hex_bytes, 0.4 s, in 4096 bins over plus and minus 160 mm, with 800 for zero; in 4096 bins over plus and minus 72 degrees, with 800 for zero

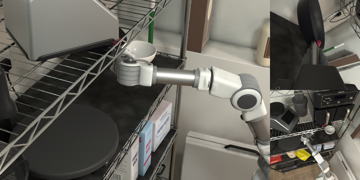R -50 646 1185, -18 25 95, 59 -75 31, 21. Camera 801, 1 56 83, 100 -2 0

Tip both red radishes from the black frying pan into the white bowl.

76F89E8BC8348839C1FDF
